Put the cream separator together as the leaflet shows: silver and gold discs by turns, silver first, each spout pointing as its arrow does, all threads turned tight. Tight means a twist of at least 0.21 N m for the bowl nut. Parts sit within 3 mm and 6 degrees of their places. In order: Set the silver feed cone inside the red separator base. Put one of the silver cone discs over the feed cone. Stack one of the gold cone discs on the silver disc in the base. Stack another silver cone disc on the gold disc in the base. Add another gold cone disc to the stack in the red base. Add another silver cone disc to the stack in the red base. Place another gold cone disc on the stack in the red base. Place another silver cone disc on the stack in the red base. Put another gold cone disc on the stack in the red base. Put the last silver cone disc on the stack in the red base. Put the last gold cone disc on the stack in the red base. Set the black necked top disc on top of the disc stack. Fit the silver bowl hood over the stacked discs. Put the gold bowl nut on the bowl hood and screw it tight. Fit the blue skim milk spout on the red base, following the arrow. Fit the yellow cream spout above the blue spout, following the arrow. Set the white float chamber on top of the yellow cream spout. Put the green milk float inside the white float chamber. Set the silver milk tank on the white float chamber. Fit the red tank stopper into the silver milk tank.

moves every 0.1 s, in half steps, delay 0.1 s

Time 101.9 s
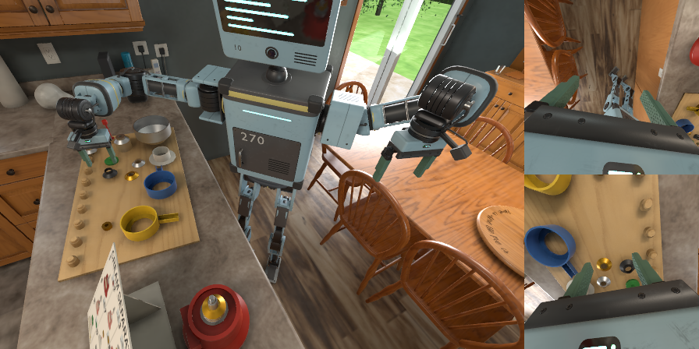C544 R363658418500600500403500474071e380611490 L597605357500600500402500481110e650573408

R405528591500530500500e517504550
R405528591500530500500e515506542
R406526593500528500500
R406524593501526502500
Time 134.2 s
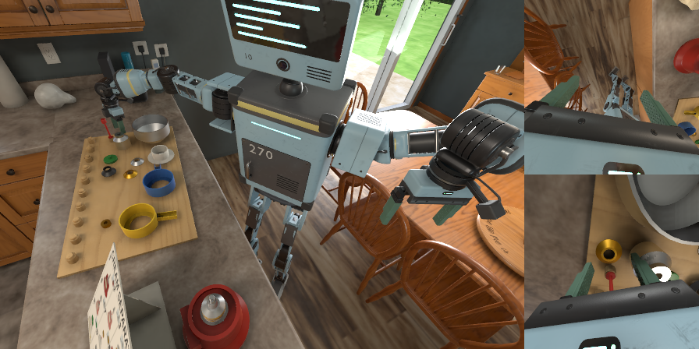C544 R335684508498600493575497434067e411615510 L590605322500600500400500498110e651573363

R491508505497488513500
R496510502499494507500
R500510500
R501512502
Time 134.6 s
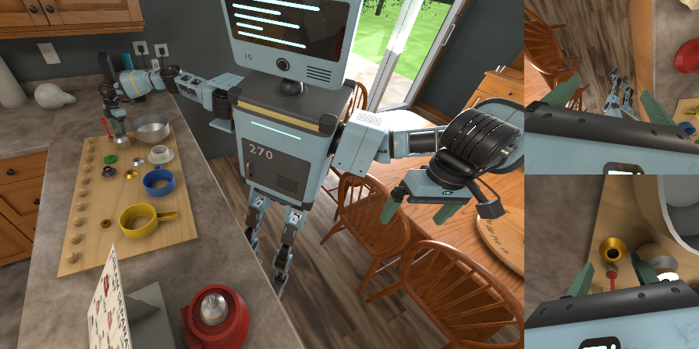C544 R333686509492599491580501440067e413616512 L590605322500600500400500498110e651573363

R498512501
R498510501
R500510500
R500510500
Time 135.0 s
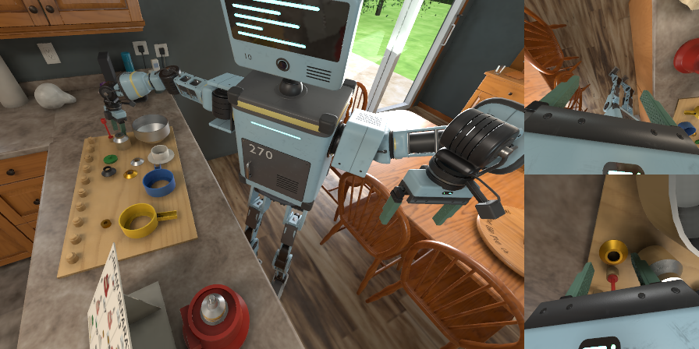C544 R333689509492599491580501440067e412616511 L590605322500600500400500498110e651573363

R500512500
R500512500
R500512500
R500510500
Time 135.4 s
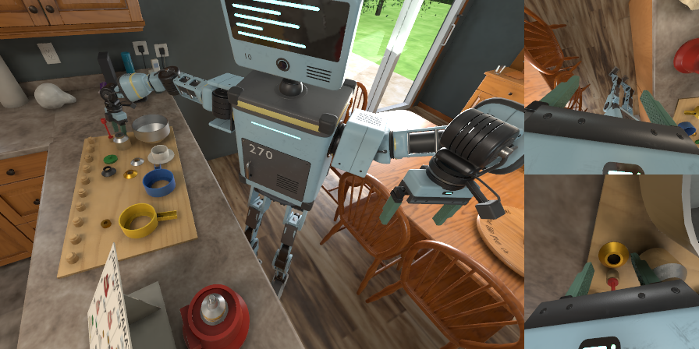C544 R333691509492599491580501440067e412617511 L590605322500600500400500498110e651573363

R500510500
R500512500
R500512500
R500510500
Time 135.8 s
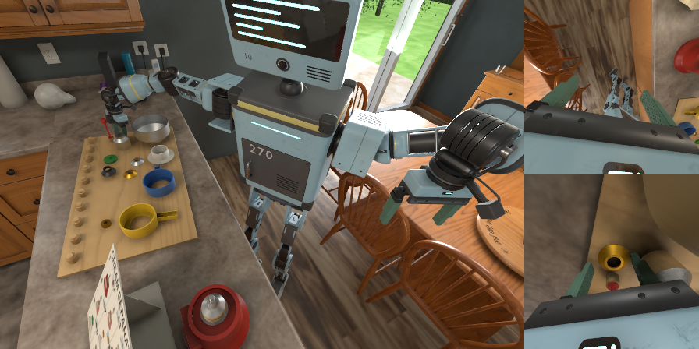C544 R333694509492599491580501440067e411617510 L590605322500600500400500498110e651573363

R500510500
R500508500
hold
hold
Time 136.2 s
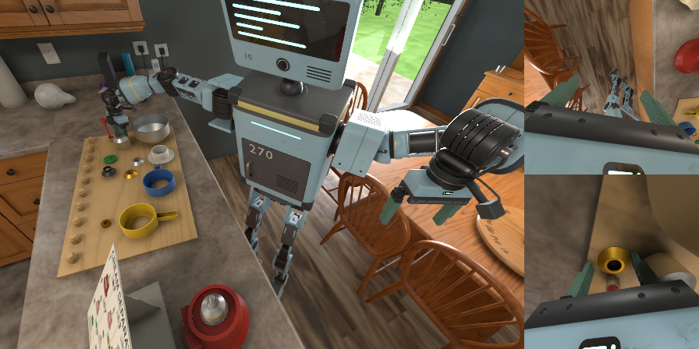C544 R334696509492599491580501440067e411618509 L590605322500600500400500498110e651573363

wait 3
R501506497
R501508497500500500485
hold
hold
R501508497
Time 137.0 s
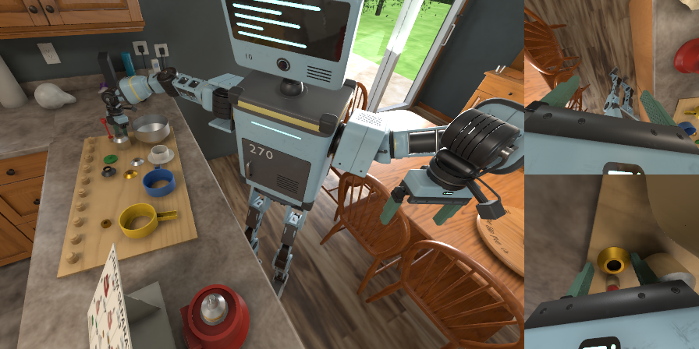C544 R334696509493599491580500440066e410618509 L590605322500600500400500498110e651573363

hold
R498508501
R498504501e508506507
R498488501
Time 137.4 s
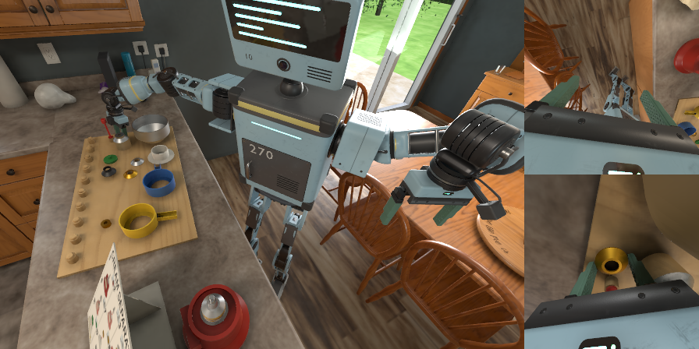C544 R334696508493599491580500440057e410618509 L590605322500600500400500498110e651573363

R498466501
R501436502
R503410501
R502398499
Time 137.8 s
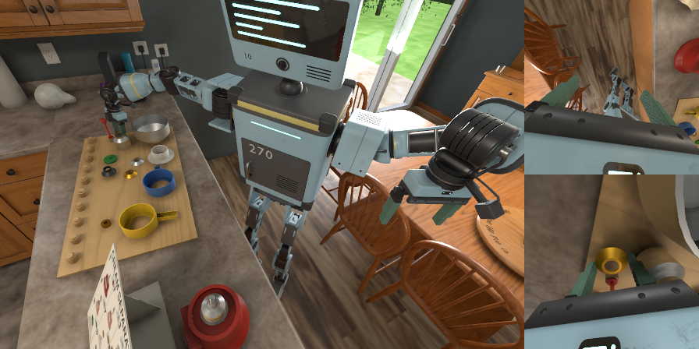C544 R334688508492599491580501440057e413616512 L590605322500600500400500498110e651572363

R502396499e510480511
R500404496
R495414491
R484436468
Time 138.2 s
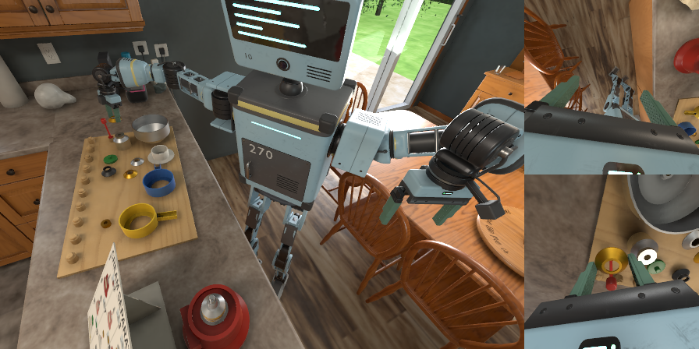C544 R334666508492599491580501440057e415611514 L590605322500600500400500498110e651572363

R474458448499500498500
R472486449
R480506465
R490508485
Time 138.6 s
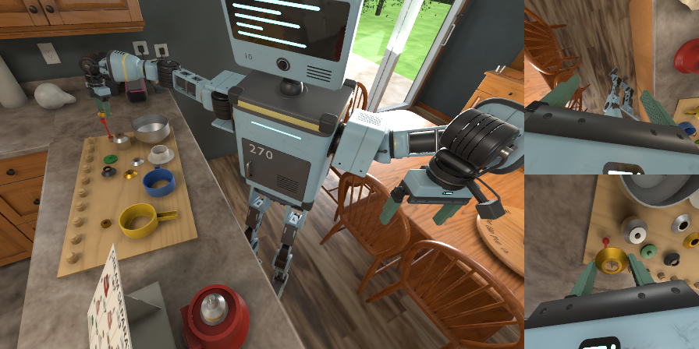C544 R329656500493599491580500440057e409609508 L590605322500600500400500498110e651572363

R498502496
hold
hold
hold
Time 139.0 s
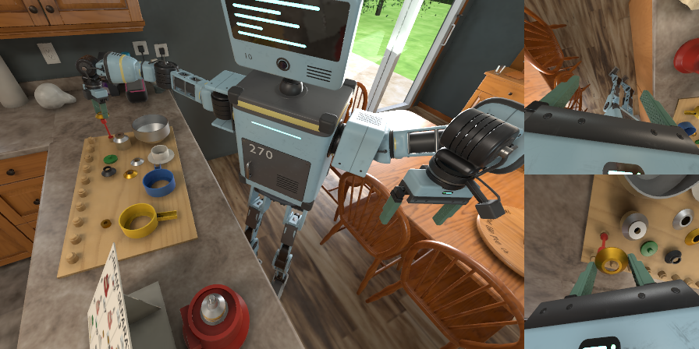C544 R328657498492599491580501440057e408609506 L590605322500600500400500498110e651572363

hold
hold
R501500502
hold
R501502502
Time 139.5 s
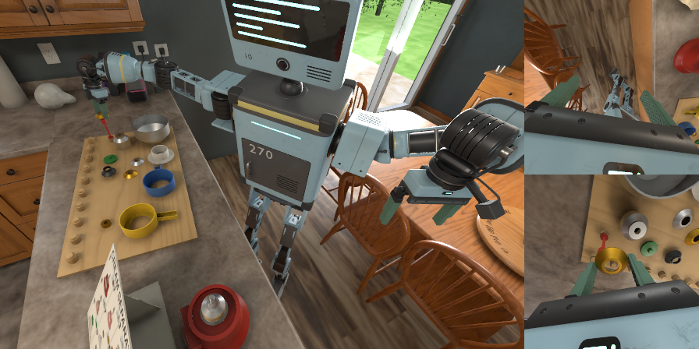C544 R328657498492599491580501440057e408609506 L590605322500600500400500498110e651572363

hold
R500500500
hold
B501502500
B505508499
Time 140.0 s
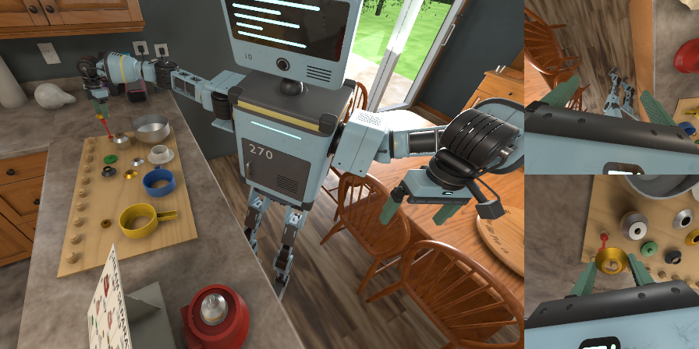C544 R328657498493599491580501440057e408609506 L590605322500600500400500498110e651572363

B511516499
B516523499
R503496492501500502500 B520528499
B521530499
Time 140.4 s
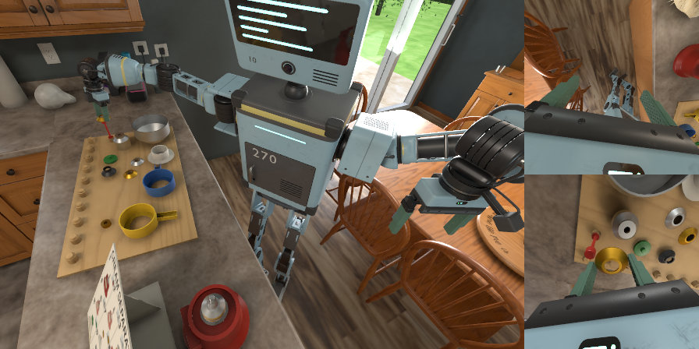C544 R332657491492599491580500440057e412609500 L594605314500600500400500498110e655572356

B520529499
R499500503 B517525499
B512518499
B506510499
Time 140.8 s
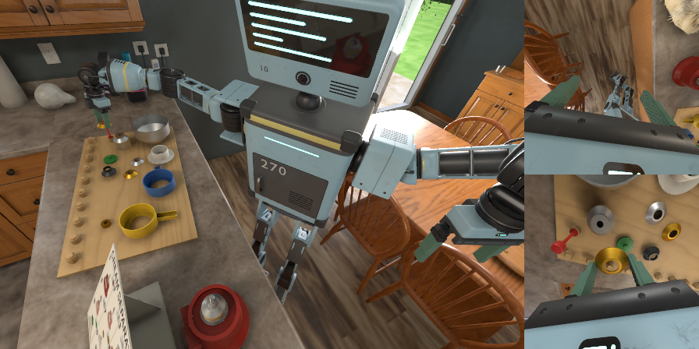C544 R339657478492599491580501439057e419609487 L601605300500600500400500499110e661572342

hold
hold
hold
hold
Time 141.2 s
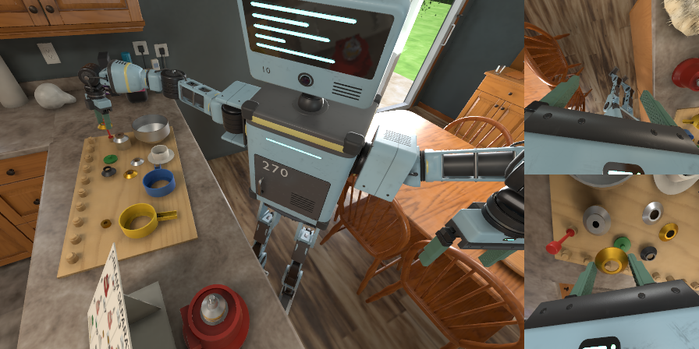C544 R340657477492599491579501439057e421609485 L601605300500600500400500499110e663572339

hold
hold
hold
hold
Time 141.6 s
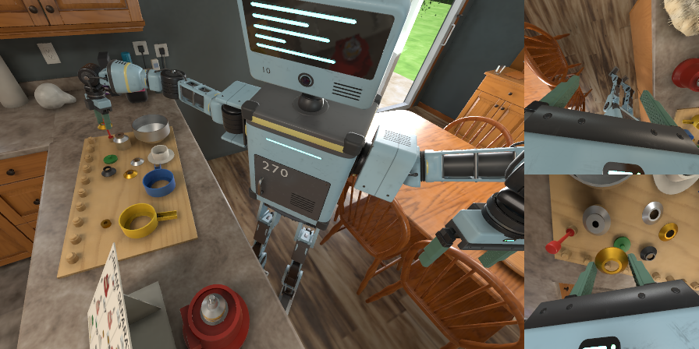C544 R340657477492599491579501439057e421609485 L601605299500600500400500499110e663572340

R502480499
R504460491500496500500
R518454466500484500500
R534456440500472500500
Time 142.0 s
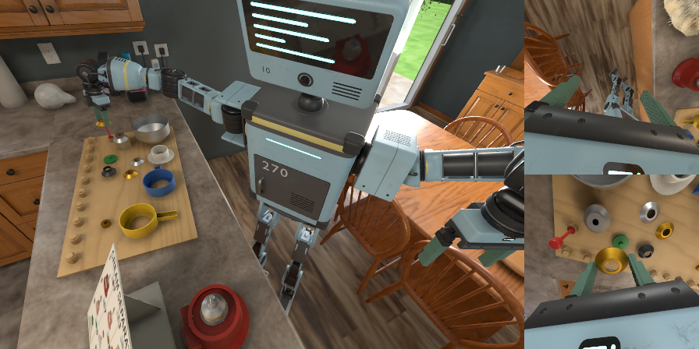C544 R341652475492599491581501441057e421608485 L601605299500600500400500499110e663572340

R547466417500458500500
R555480406500446500500
R557490406500442500500e506506508
R554496412499440498500
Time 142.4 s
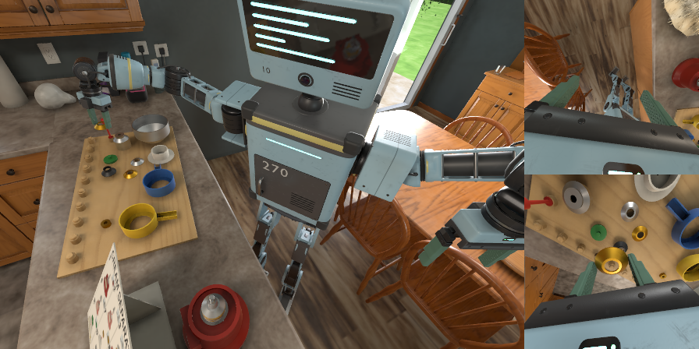C544 R351645457495599489596502472057e424607489 L601605299500600500400500499110e663572340

R550498418499440498500
R549500421499440498500
R548500426500442500500
R546500432500442500500
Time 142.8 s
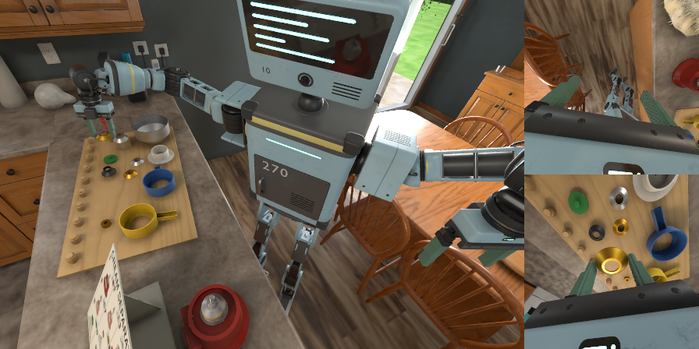C544 R362645439501599488599501516057e423608488 L601605299500600500400500499110e663572340

R545498434500442500500
R544498437498442501500
R543500440498442501500
R541500441500442500500
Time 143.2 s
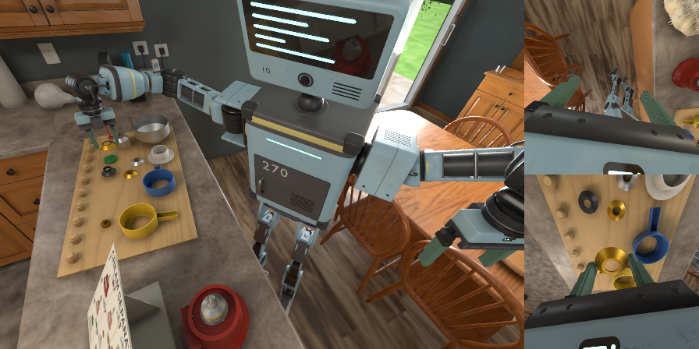C544 R371645425505599490582502557057e420608484 L601605299500600500400500499110e663572340

R542498442500442500500
R541498445500442500500
R540500446500442500500
R540500446500442500500
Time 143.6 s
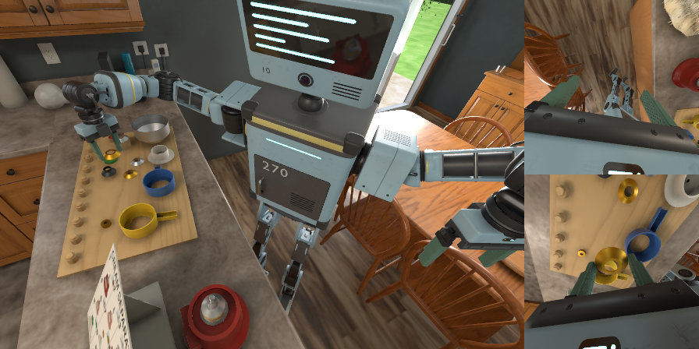C544 R380645413509599493550501587057e416608479 L601605299500600500400500499110e663572340

R541500448500442500500
R541498448500442500500
R540498450500442500500
R540500450500442500500
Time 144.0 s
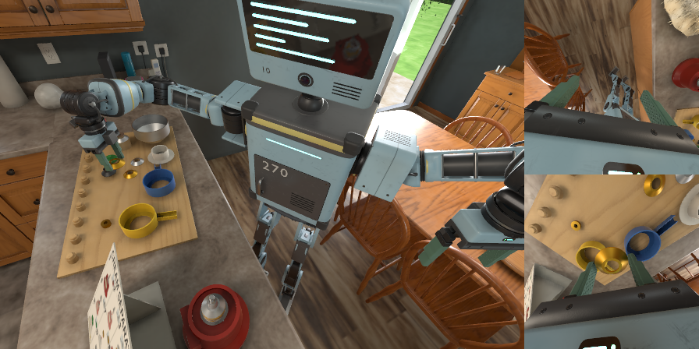C544 R388645401512599498507501600057e412610471 L601605299500600500400500499110e663572340

R541500452500442500500
R539500453500442500500
R538500451500442500500e486498455
R538500451500442500500
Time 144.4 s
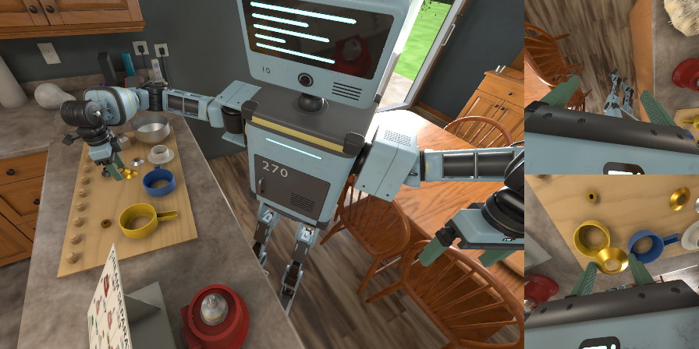C544 R396645390512599504464501593057e408611461 L601605299500600500400500499110e663572340

R539496453498442501500
R540500455500442500500
R539500453500442500500
R539500453500442500500
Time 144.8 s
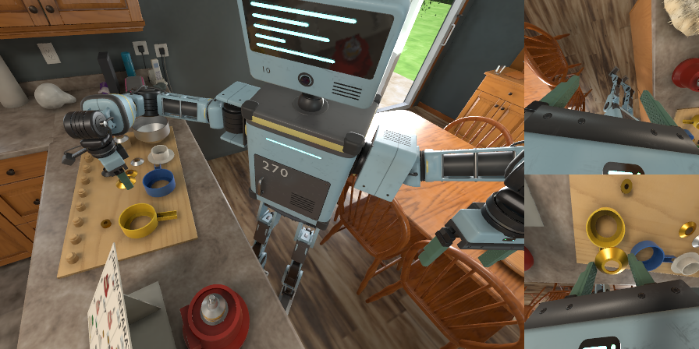C544 R404644381509599508431501572057e405611450 L601605299500600500400500499110e663572340

R541500452498442501500
R541500452498442501500
R542500454500442500500e499492445
R542498454500442500500e502482447
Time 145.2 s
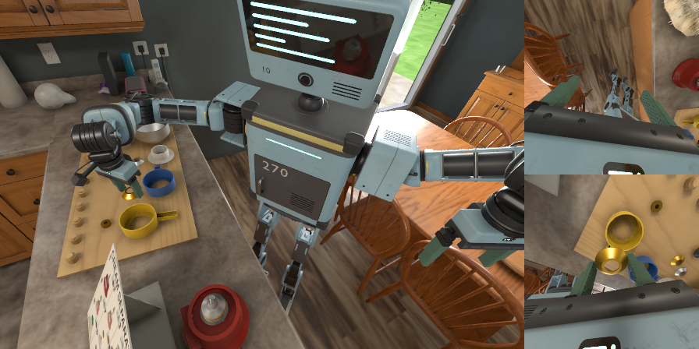C544 R413645369505599511405501530057e404612438 L601605299500600500400500499110e663572340

R541498452500442500500e505474448
R541496452498444501500e508468449
R542502451500442500500e508474446
R542500451500442500500e511474447
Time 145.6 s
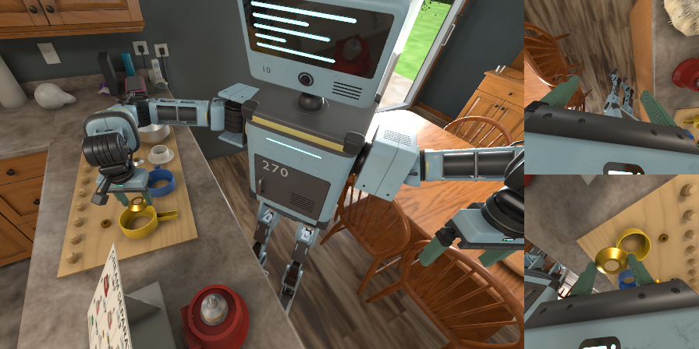C544 R422644359499599512401501487057e405606426 L601605299500600500400500499110e663572340

R544498450500442500500e513474446
R545498452498442501500e515482445
R547500451500442500500e516492444
R548498449499442498500
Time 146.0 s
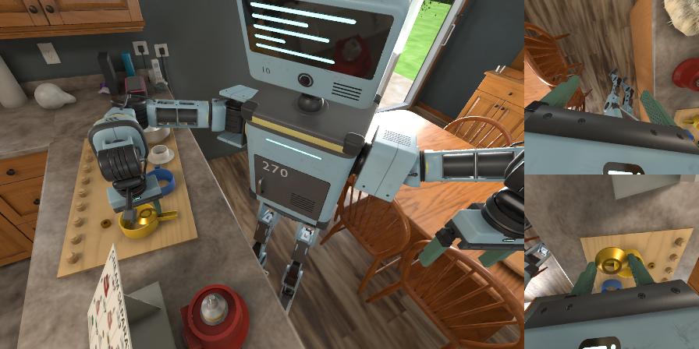C544 R431644348494599511416501445057e407602414 L601605299500600500400500499110e663573339

R550500448500442500500
R551502447498442501500e528478445
R553500446498442501500e531472446
R553496446498442501500
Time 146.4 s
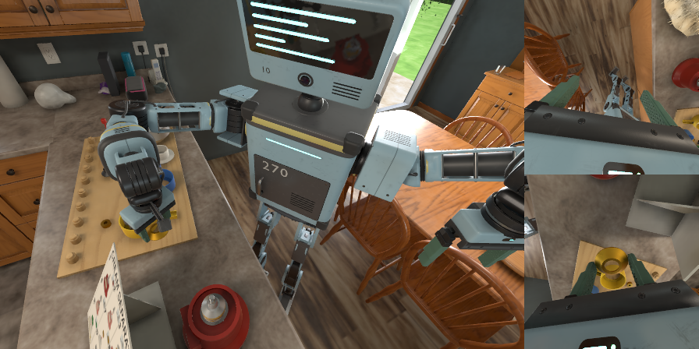C544 R441645337491599508443502418057e412599401 L601605299500600500400500499110e663572340

R557502444500442500500
R559498440500442500500
R564500440500442500500
R567500438498442501500
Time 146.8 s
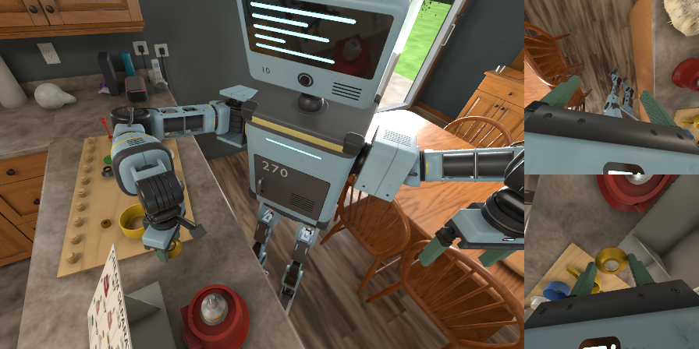C544 R454644323488599503489502401057e420597388 L601605299500600500400500499110e663572340

R574500433498442501500
R579500430500442500500
R582502429500444500500
R580506432498450501500
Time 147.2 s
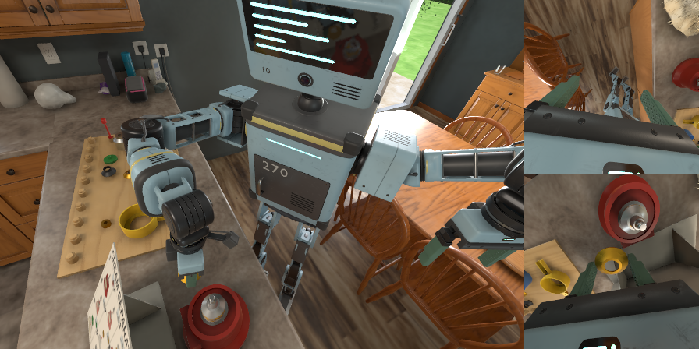C544 R470644308488599498533502406057e432597374 L601605299500600500400500499110e663572340

R558514450498466501500
R535520471499482498500
R514514488499492498500
R504506495
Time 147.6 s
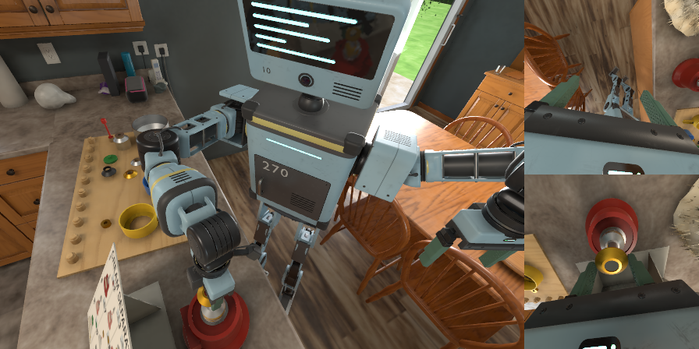C544 R481647298489599495552502415057e445599364 L601605299500600500400500499110e663572340

hold
hold
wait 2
R500500500500498500500
R497500499
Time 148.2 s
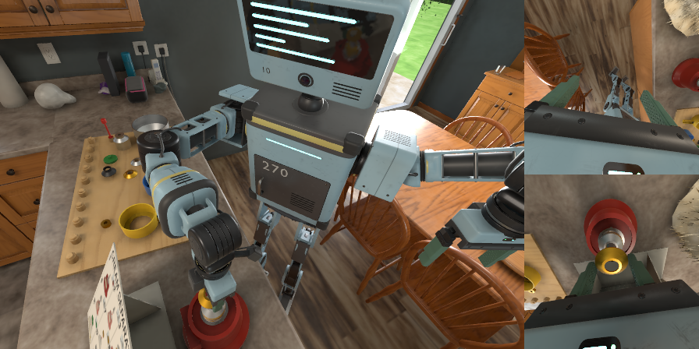C544 R482648298489599495553501415057e445599364 L601605299500600500400500499110e663572340

hold
hold
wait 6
R502510499
R502520499502500499500
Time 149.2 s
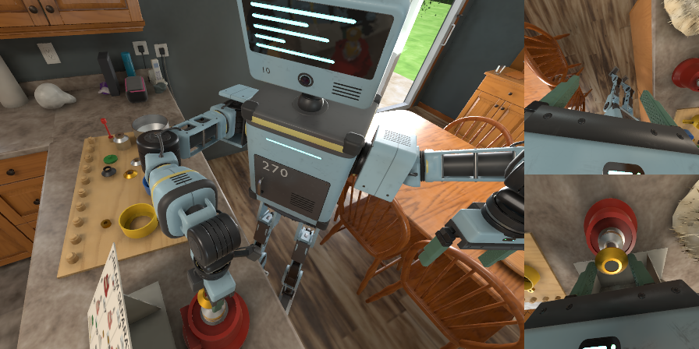C544 R481648298489599495554501416057e445599364 L601605299500600500400500499110e663572340

R502524499
R502524499
R500530500
R500536500
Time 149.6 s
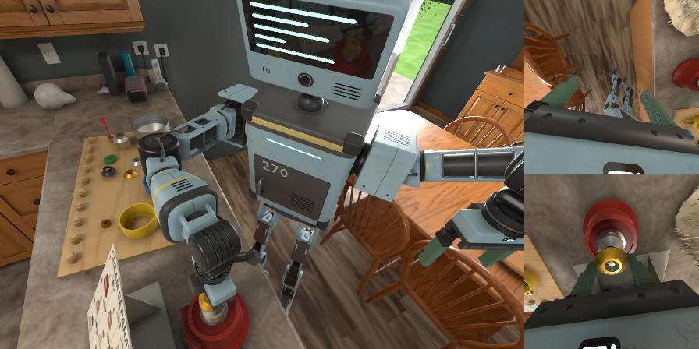C544 R482652298490599495554502416057e445602364 L601605299500600500400500499110e663572340

R500540500
R500540500
R500532500
R500522500
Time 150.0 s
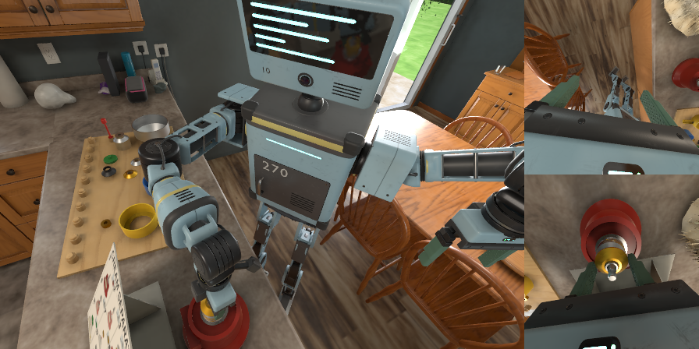C544 R482661298490599495554502416057e445606363 L601605299500600500400500499110e663572340

R500510500
hold
hold
R500500500500500500511
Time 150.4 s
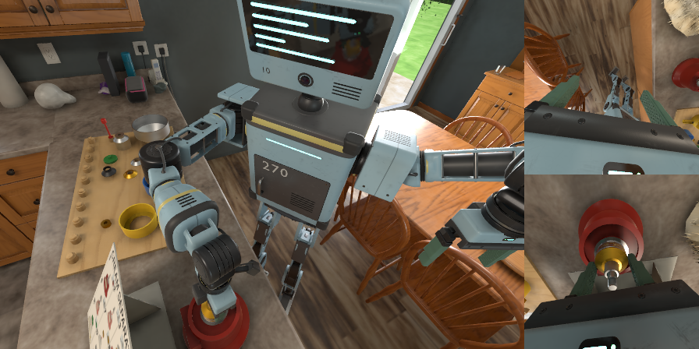C544 R482664298490599495554502416057e445608363 L601605299500600500400500499110e663572340

hold
hold
hold
R500490500
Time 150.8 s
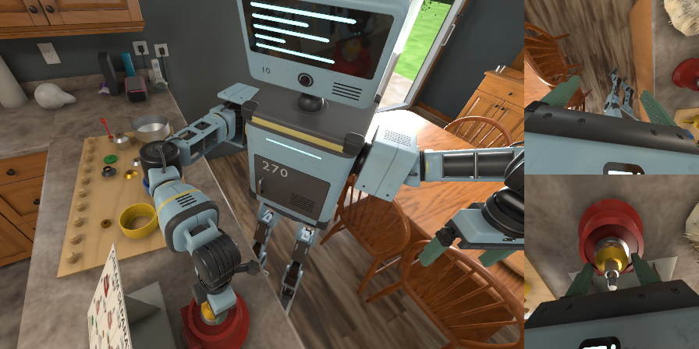C544 R482664298490599495554502416068e444608363 L601605299500600500400500499110e663572340

R500470500
R495442503500502500500
R488418508
R472422521500506500500
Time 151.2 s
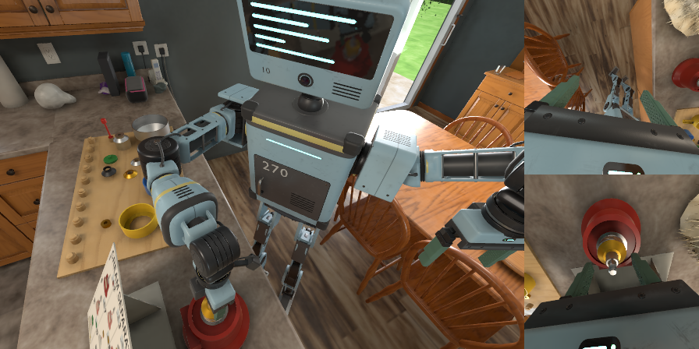C544 R481655298490599495553501415068e444604364 L601605299500600500400500499110e663572340

R451442536500514500500
R426472554501522497500e434480552
R409498567501528497500
R399516579502534499500
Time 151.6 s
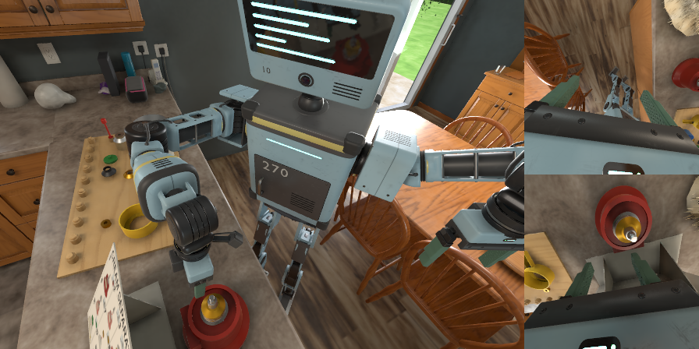C544 R469644307490599496543501410068e435598371 L601605299500600500400500499110e663572340

R399524583502540499500
R402522584501544497500
R403522588501548497500
R405522591501550497503
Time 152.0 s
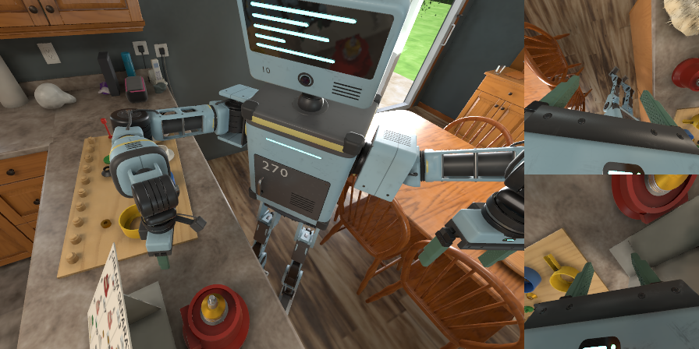C544 R448649326491600499513501401068e418600390 L601605299500600500400500499110e663572340

R410522591501552497500
R411522593501556497500
R413524594501556497500e468512613
R416522595499556498500
